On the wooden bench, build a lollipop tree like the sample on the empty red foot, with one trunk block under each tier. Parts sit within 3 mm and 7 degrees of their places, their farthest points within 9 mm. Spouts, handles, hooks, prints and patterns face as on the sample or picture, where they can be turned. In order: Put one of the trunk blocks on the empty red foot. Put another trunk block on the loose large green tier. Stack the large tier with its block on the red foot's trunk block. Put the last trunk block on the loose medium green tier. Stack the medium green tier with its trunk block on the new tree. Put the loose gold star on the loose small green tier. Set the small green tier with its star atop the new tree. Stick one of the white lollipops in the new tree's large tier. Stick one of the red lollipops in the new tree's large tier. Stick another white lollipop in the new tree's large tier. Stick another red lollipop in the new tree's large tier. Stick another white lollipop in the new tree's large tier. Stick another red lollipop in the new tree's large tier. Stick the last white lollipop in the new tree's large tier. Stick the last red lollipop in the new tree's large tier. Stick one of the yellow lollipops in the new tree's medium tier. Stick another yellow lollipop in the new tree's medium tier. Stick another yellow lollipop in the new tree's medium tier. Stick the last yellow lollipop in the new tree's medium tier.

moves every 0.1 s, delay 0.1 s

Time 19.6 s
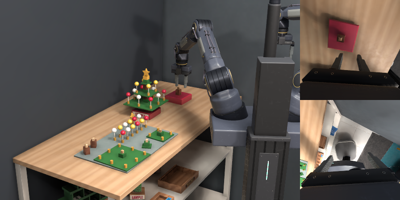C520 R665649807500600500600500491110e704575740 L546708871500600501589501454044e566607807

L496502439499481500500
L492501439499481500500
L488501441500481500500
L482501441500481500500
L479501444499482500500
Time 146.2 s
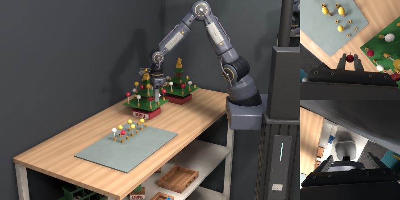C520 R692649850500600500600500492110e731575784 L509700793499600495479504598023e562586805

L539497543
L539497543
L538497543
L537497544
L536497545
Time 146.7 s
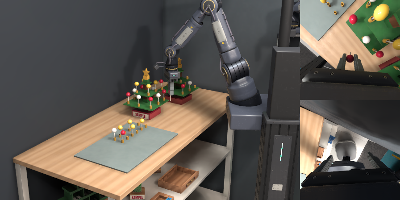C520 R692649850500600500600500492110e731575784 L529699815499600495479504598023e574579802

L537496546
L536496546
L535497547
L532497547
L532497549
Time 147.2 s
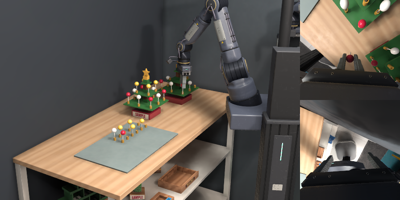C520 R692649850500600500600500491110e731575784 L547697839499600495479504598023e581578806

L530497549
L529497550
L525497551
L522497553
L518497555
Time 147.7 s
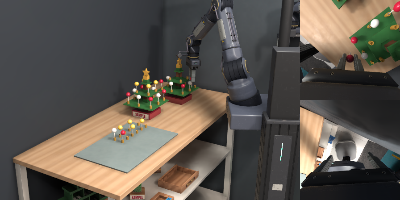C520 R692649850500600500600500491110e731575784 L561696865499600495479504598023e591581820

L513499554
L510504551
L508509545500500500500
L505512529
L502512514
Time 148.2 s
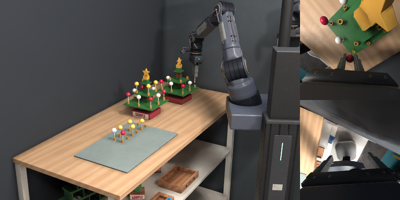C520 R692649850500600500600500492110e731575784 L568698891499600495479505598023e597591837

L500508503
hold
hold
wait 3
L500499498
hold
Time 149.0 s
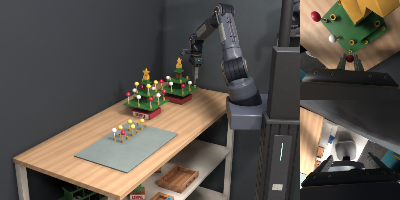C520 R692649850500600500600500491110e731575784 L568701893499600495479505598023e597595841

hold
L500499499
hold
hold
L500499499
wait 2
L501502499501500500500
L501505499
L501509499
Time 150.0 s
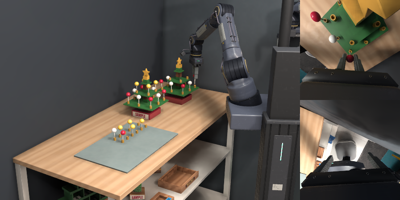C520 R692649850500600500600500492110e731575784 L568702893499600496479504598023e597595841

L501510499501500500500
L502509499503500503500
L502506498504500506500
L502503499503500505500
L501501499
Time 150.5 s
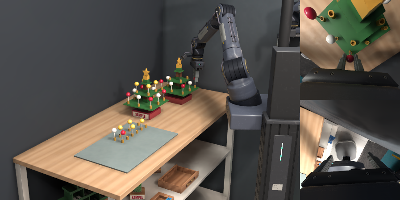C520 R692649850500600500600500491110e731575784 L568706893494600500479499598023e599595842

hold
hold
hold
L501499499500500500514
hold
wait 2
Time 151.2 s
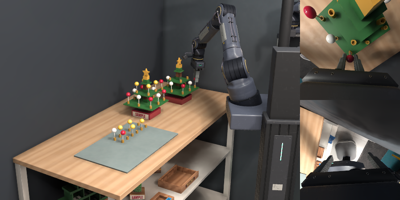C520 R692649850500600500600500492110e731575784 L569707893493600500479499598030e600595842

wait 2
L500498499
L500491499
L499481498
L497470492
L492465484
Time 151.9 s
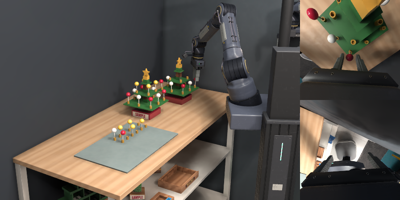C520 R692649850500600500600500491110e731575784 L568703893494600500479499598037e600593840

L485472470
L478483457500499500500
L474495451
L473502450500499500500
L472505448
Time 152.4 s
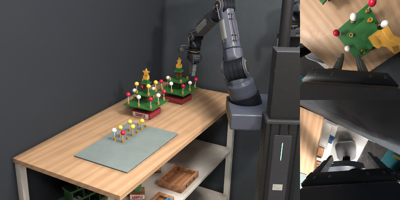C520 R692649850500600500600500492110e731575784 L560692877494600500478498598037e595583825

L473505449499499500500
L473505449
L472505449499499500500
L471505449500499500500
L471505450500499500500
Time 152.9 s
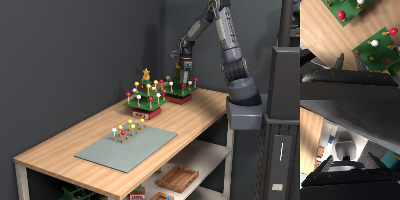C520 R692649850500600500600500491110e731575784 L545695851494600499477499597037e585579812

L471505450500499501500
L471505450500498501500
L471505450
L471505451499499500500
L470504452
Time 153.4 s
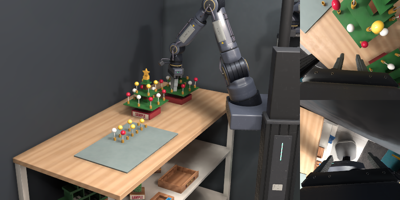C520 R692649850500600500600500492110e731575784 L530698826493600500474499597037e577578803

L469505451499499500500
L469505452500499500500
L468505453500499500500
L467505452
L467505451500499501500
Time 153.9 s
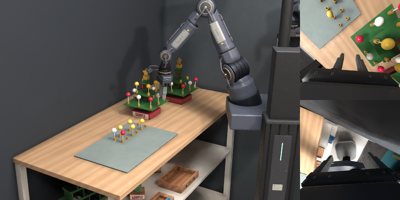C520 R692649850500600500600500492110e731575784 L514701803494600499473499596037e568582803

L467505453500499501500
L465505453
L465505456499499500500
L464505455
L463505457500499500500
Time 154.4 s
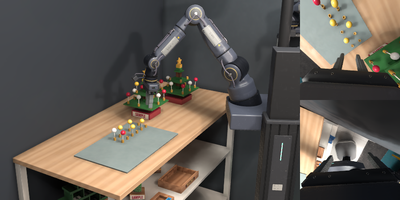C520 R692649850500600500600500491110e731575784 L496704779494600499471500596037e552593802

L461505458
L459505459500499501500
L459505462500499501500
L457505464
L456506467500499501500
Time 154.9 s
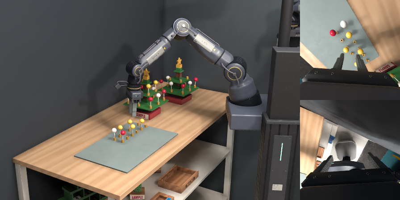C520 R692649850500600500600500492110e731575784 L475707758494600498470500595037e536609795

L458511471
L465515476
L477516485
L488513493
L496507499
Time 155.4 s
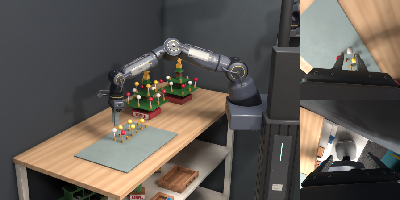C520 R692649850500600500600500492110e731575784 L456713745494600498469500595037e525630781

hold
hold
hold
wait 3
L502499501
hold
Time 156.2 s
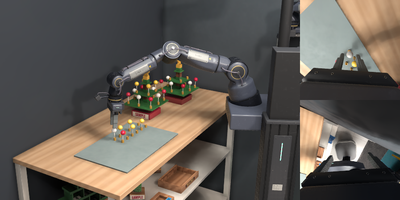C520 R692649850500600500600500492110e731575784 L455715745493600498469500595037e524632780

L501499500
hold
hold
hold
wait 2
L501513499
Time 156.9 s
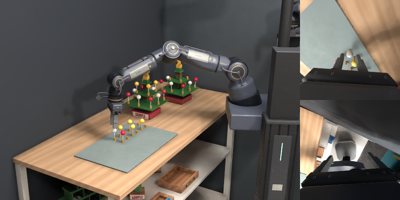C520 R692649850500600500600500492110e731575784 L455715745493600498469500595037e524632781

L501525499499499500500
L501524499
L500512500500500500500
hold
L501500500
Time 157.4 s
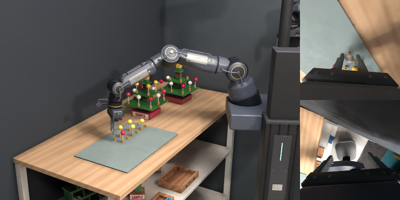C520 R692649850500600500600500492110e731575784 L455724745494600498468500595037e523637780

hold
L501500500500500500484
hold
hold
hold
hold
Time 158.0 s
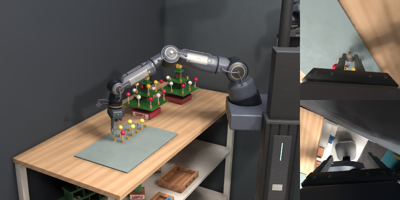C520 R692649850500600500600500491110e731575784 L455724745494600498469500595023e523638780

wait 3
L502492499502500503496
L503485499504500506509
L502479499
L503476501e504486505
L507465505
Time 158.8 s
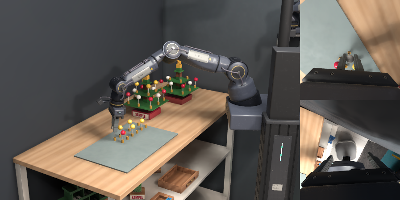C520 R692649850500600500600500492110e731575784 L455720744488599501469495595023e525631780

L514455512500499500500
L525456521
L535468529500498500500
L541480535500498499500
L544488539500497499500
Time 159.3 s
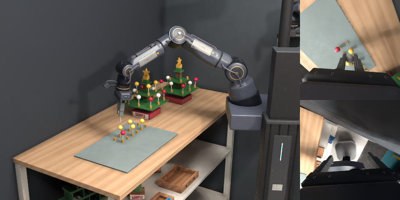C520 R692649850500600500600500491110e731575784 L464701752488599501467495594023e533613789

L545493540500497499500
L545493539500497500500
L544493539500497500500
L544493541500497499500
L542494540500497499500
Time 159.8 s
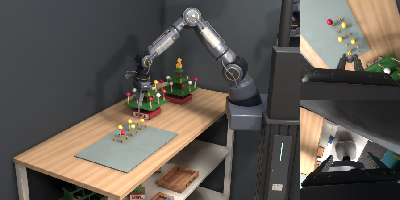C520 R692649850500600500600500492110e731575784 L487697772487599500462495592023e551593799

L542494540
L542493542500498500500
L541493542500497500500
L540493544501497499500
L539493543501497499500
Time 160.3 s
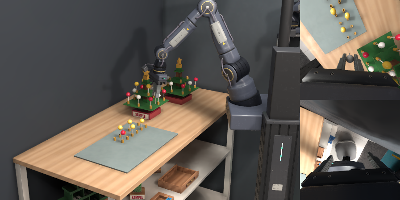C520 R692649850500600500600500491110e731575784 L506694791488599499459495591023e570580796

L538493544500497500500
L538493546500497500500
L537493546500497500500
L536493547500497500500
L534493548500497500500
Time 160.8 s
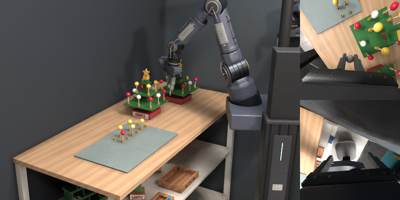C520 R692649850500600500600500492110e731575784 L526691814488599499454495589023e577576784

L533493549501497499500
L530493550501497499500
L529493551500497500500
L526493551500497500500
L524493552501497500500
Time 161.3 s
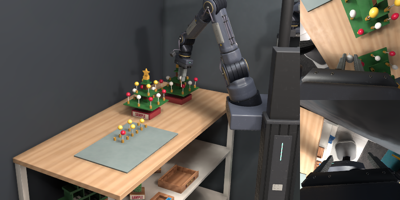C520 R692649850500600500600500491110e731575784 L543688840488599499450495587023e577576792

L520493554501497500500
L517493556501497500500
L513494557500497500500
L509494556500497500500
L503495557501498500500
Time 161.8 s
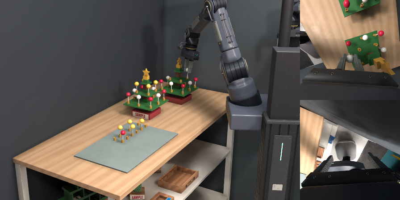C520 R692649850500600500600500492110e731575784 L554684871488599498445496583023e581580812

L499497557501498500500
L496508553501498500500
L496520548501498500500
L495533533
L497540521501499500500
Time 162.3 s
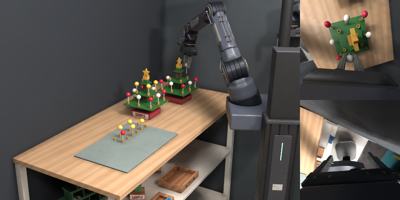C520 R692649850500600500600500492110e731575784 L555685897489599497442496581023e584592835

L498534509
L499522503
L500509499
hold
hold
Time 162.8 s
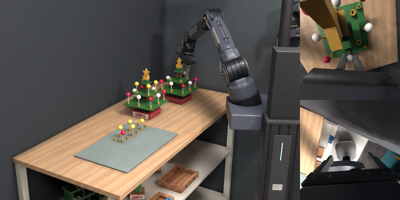C520 R692649850500600500600500492110e731575784 L553701905489599498441495580023e584602844

hold
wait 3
L500499498
hold
hold
hold
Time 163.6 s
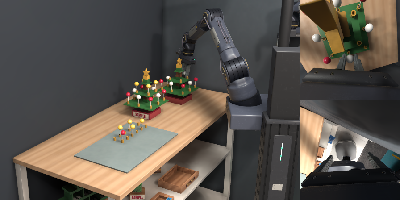C520 R692649850500600500600500492110e731575784 L553701905489599498441495580023e584601844

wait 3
L501502499
L502505500
L502509499
L501509499500500501500
L501509498502500504500
L503506499504500506500
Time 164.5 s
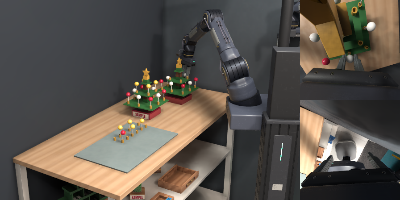C520 R692649850500600500600500491110e731575784 L554705905488599498441495580023e584603845

L503503499
hold
L500500499500500500509
hold
hold
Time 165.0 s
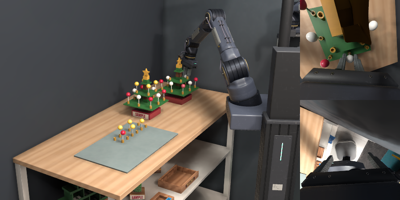C520 R692649850500600500600500492110e731575784 L554707905483599501441489580023e586602845

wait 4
L500499499500500500514
hold
hold
hold
L501495498
